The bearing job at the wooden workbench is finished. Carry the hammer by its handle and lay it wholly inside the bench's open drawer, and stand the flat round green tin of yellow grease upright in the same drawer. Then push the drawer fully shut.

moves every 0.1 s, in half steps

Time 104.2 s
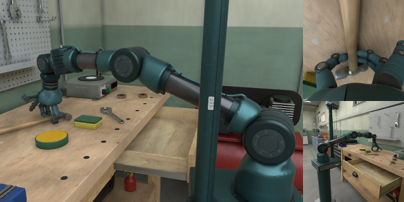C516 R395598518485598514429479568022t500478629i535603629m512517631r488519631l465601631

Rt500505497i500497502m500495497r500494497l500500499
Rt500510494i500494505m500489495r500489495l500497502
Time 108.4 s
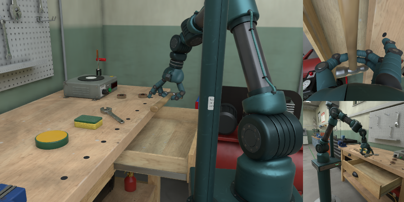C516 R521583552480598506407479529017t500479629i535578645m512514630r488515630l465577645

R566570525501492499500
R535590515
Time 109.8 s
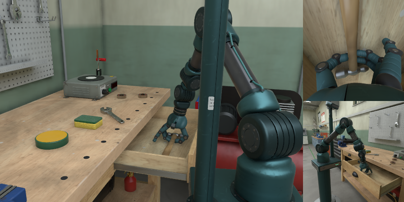C516 R524638555480598506406480526017t500479628i535578645m512514631r488515631l465577645

hold
Rt500515490r500487493
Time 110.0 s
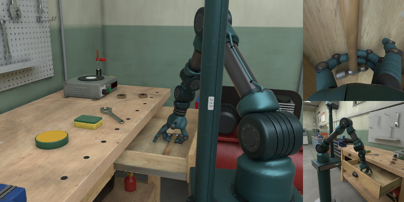C516 R525638555481598506406480526017t500480627i535578645m512515631r488515631l465577645

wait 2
R500502500
R500504500
hold
R500504500
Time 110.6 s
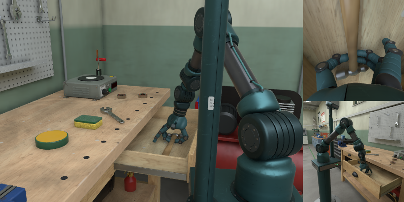C516 R525638555480598506406480526017t500480627i535578645m512515631r488515631l465577645

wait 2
R500502500499500501500t500508497m500493498r500493497
R500500500t500500501m500499500r500499500
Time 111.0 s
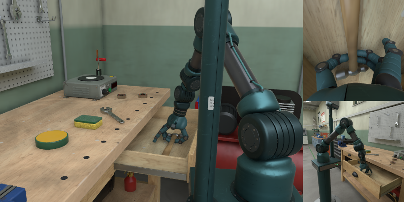C516 R525638555480598506406479527017t500480627i535578645m512515631r488516631l465577645

R500500500t500499500m500501500r500500501
R500500500r500501500
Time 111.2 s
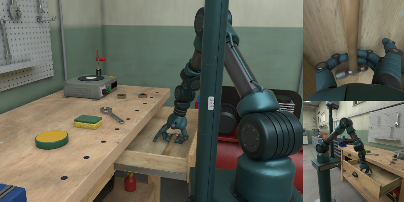C516 R525638555480598505406479527020t500478628i535578645m512516631r488517632l465577645

R500500500t500499499
R500498500i500502499m500501499r500501499l500502499
R500488500500500497500t500495500i500503499m500505499r500505499l500503499
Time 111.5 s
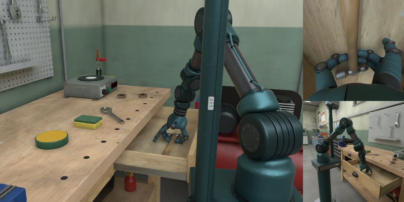C516 R525638555480598505406479527022t500477627i535578645m512517631r488518631l465578645

R500474500498500493500t500491501i500513493m500511499r500510499l500513493
R508454497497500486500t500489501i500517491m500513499r500512499l500516491
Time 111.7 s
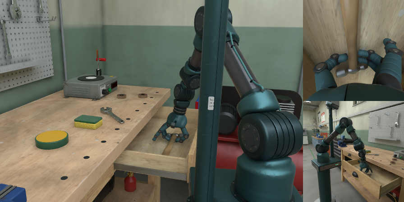C516 R525635555482598505405481527028t500475627i535582643m512521630r488521631l465581644

R520440493495500482500t500488504i500516490m500512501r500512501l500518488
R525422493495500482500t500488508i500512491m500511506r500511506l500513491
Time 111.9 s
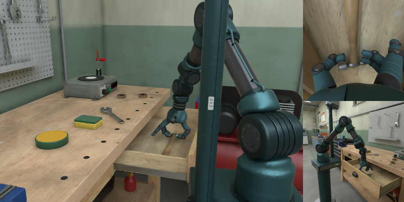C516 R527629555488599503405487527041t500469628i535595636m512529630r488529630l465593637

R525408493495500485500t500488512m500511510r500511510l500509493
R520394496t500488514m500508512r500507512
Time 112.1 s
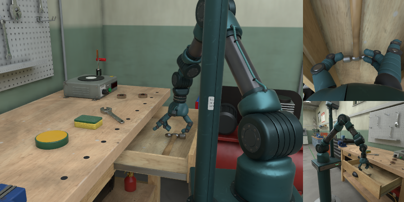C516 R529620554493600502404493527055t500462634i535596635m512536636r488536636l465600632

R511388497498500496500t500487511i500505496m500509511r500509511l500502498
R507384498t500487506m500507506r500507506l500501499
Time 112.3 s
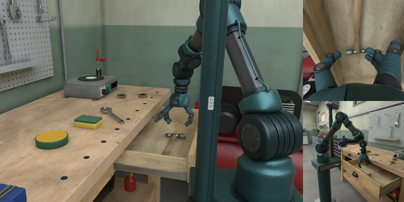C516 R531609554494600502404494527068t500455642i535596635m512541643r488541643l465601630

R503384497t500488503m500512504r500513504
R492386490t500488500i500504496m500513501r500513501l500503497
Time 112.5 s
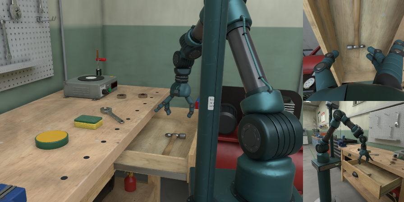C516 R531597553495600502404495527081t500448645i535600632m512546646r488547646l465600631

R478394480t500488500i500503497m500514501r500514501
R456416462t500488499m500513500r500513500
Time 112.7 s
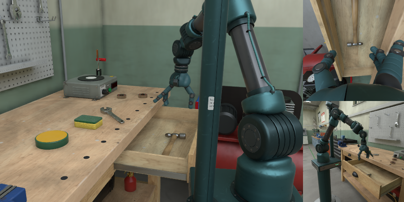C516 R530589552495600502404495527093t500442645i535600632m512553647r488554647l465601631

R435440446t500487500m500512500r500512500
R419468434i500503498m500512499r500512499
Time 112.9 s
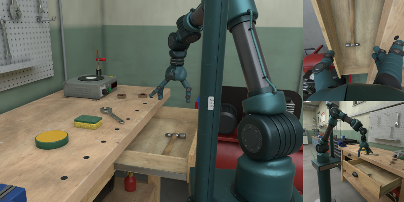C516 R523580546495600501404495527110t500434645i535599632m512563647r488563647l465601631

R412490430t500492500m500509499r500509499
R408502429t500494500i500504497m500506500
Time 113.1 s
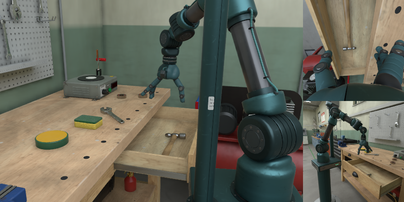C516 R514578540495600502404495527122t500429645i535601631m512570646r488570647l465601631

R408504429i500502498
R409504428r500501500
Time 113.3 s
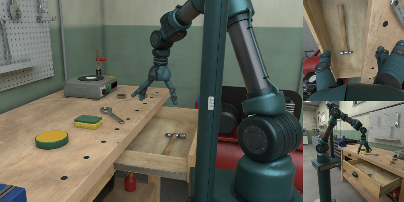C516 R505578532495600501404495527126t500426645i535603629m512573646r488572646l465601631

R409504428
R409504428500500500500i500502498
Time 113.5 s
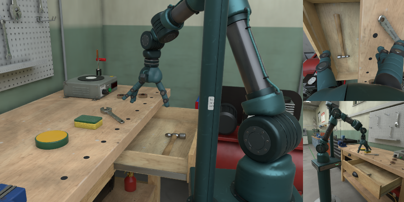C516 R495579525495600501404495527126t500425645i535600631m512573647r488572646l465601631

R408504429i500503497
R410504429
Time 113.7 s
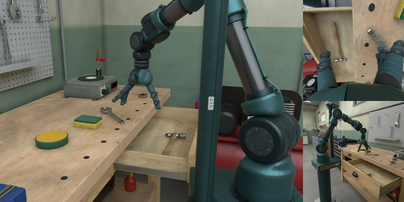C516 R486579518496600502404495527126t500425645i535600631m512573647r488572646l465601631

R410504429
R409504428
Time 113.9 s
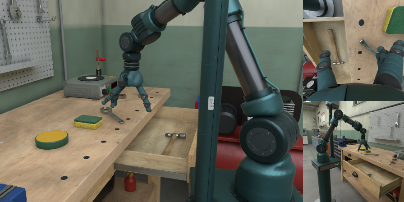C516 R477580511496600502404496527126t500425645i535600631m512573647r488572646l465601631

R409504431
R409506428499500499500
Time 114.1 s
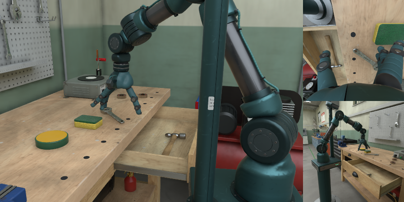C516 R468580504496600502404495527126t500425645i535600631m512573647r488572646l465601631

R409506428
R409504428
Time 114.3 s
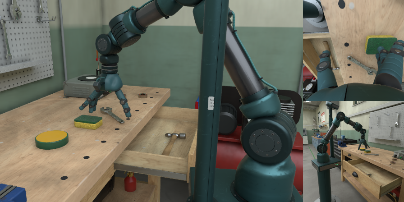C516 R458581497497600501404497527126t500425645i535600631m512573647r488572646l465601631

R408504429
R408504429
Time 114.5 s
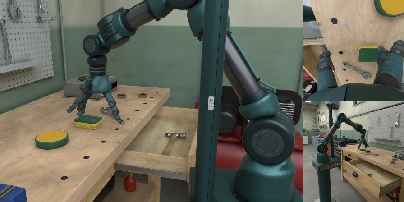C516 R451581491497600501404497527126t500425645i535600631m512573647r488572646l465601631

R409504428
R410504429
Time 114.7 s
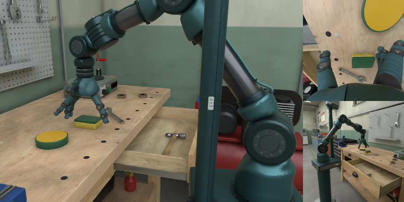C516 R440581482497600501404497527126t500425645i535600631m512573647r488572646l465601631

R410504429
R415504433
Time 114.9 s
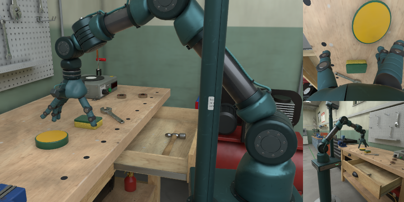C516 R430582475497600501404497527126t500425645i535600631m512573647r488572646l465601631

R424504438
R443504456
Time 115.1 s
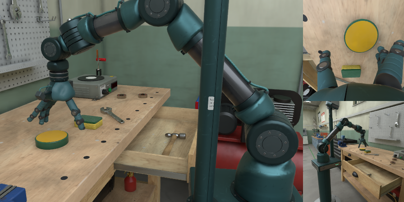C516 R422582469497600501404497527126t500425645i535600631m512573647r488572646l465601631

R463502472
R484500488
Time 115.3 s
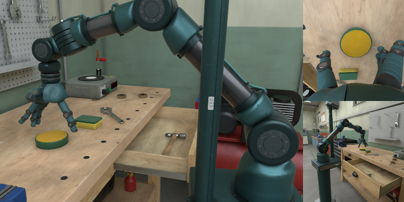C516 R418582466497600501404497527126t500425645i535600631m512573647r488572646l465601631

hold
hold
R500500500
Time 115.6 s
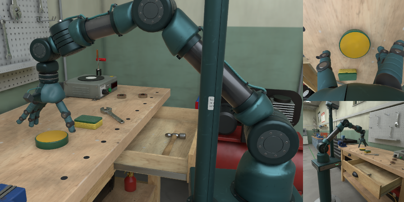C516 R418582465497600501404496527126t500425645i535600631m512573647r488572646l465601631

hold
R497504500499498499500
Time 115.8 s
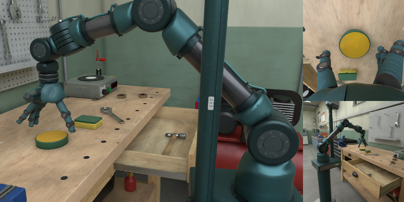C516 R417582465497600501404496527126t500425645i535600631m512573647r488572646l465601631

R496514502
R494526503498500496500
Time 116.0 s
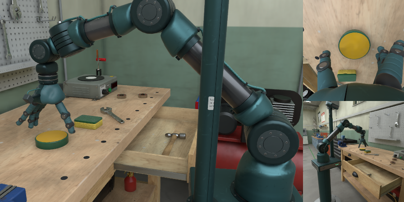C516 R417584465497600500404497527126t500425645i535600631m512573647r488572646l465601631

R493534502500500494500
R493538502
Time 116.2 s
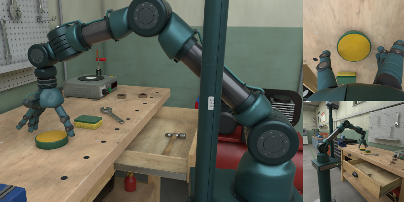C516 R416587465499600500404499527126t500425645i535600631m512573647r488572646l465601631

R494538500500500497500
R497532503
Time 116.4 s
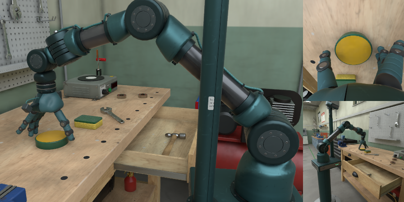C516 R416591466500600500404500527126t500425645i535600631m512573647r488572646l465601631

R496526502
R499518501
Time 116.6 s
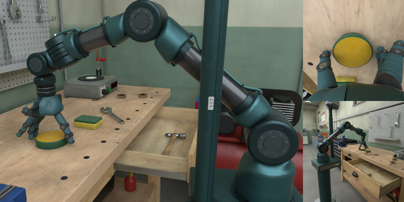C516 R415594466500600500404500527126t500425645i535600631m512573647r488572646l465601631

hold
hold
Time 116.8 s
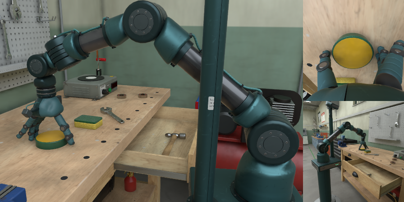C516 R416594466500600500404500527126t500425645i535600631m512573647r488572646l465601631

hold
Rt500503500i500502498m500497500r500496501l500502498
Rt500504500m500495500r500494501
Rr500494500
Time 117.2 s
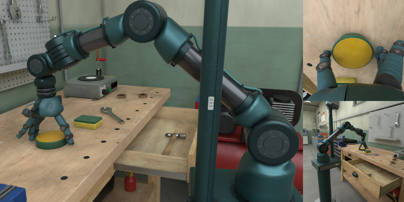C516 R416594466500600500404500527124t500427645i535600632m512570647r488570647l465601631

Rt500503499m500496500r500496500
Rt500503499m500496499r500496499
Rt500503500m500496500r500496500
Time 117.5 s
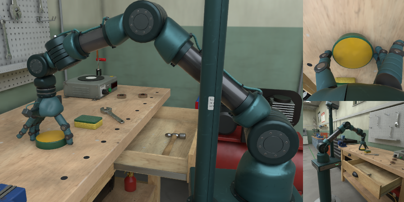C516 R416594466500600500404500527116t500431645i535600632m512565647r488564647l465600631

Rt500503500m500496500r500495500
Rt500504500m500495500r500495500
Rr500495500
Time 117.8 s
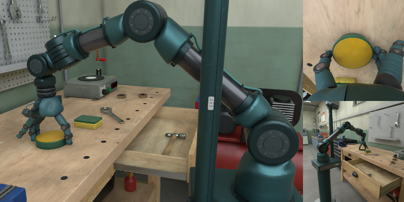C516 R416594466500600500404500527111t500432645i535600632m512562647r488561647l465600631

Rt500504500m500495500r500495500
Rt500503499m500495500r500495500
Rt500504499m500495500r500495500
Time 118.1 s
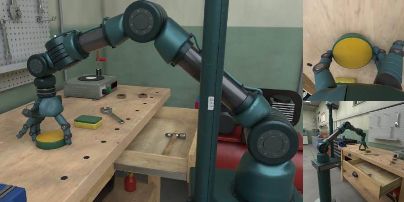C516 R416594466500600500404500527104t500435645i535600632m512557647r488557646l465600631

Rt500499499m500495500r500500501
Rt500504501m500497501r500496501l500502498
Rt500514502i500500499m500491501r500489501l500499500
